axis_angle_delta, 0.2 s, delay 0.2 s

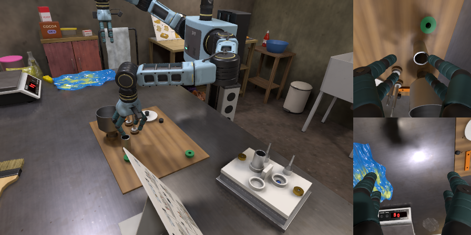R 526 -169 334, 0 0 -100, 0 100 0, 112, tips 19 -66 131, 19 66 131, -19 66 131, -19 -66 131. L 512 361 117, 2 -16 -99, 97 22 -2, 49, tips 18 33 131, 19 -33 131, -19 -32 131, -19 32 131. Base. Camera 587 1038 578, -31 -79 -53, -94 34 4

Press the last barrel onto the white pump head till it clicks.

right position: 0.0 0.0 0.0; rotation: 0.59 0.81 0.06 0.1
left position: 2.4 -1.8 -1.6; rotation: -0.23 -0.25 -0.94 4.0; gripper: 4.9; thumb: 0.0 0.0 0.0; index: 0.0 0.0 0.0; middle: 0.0 0.0 0.0; ring: 0.0 0.0 0.0
base: 0.0 0.0 0.0
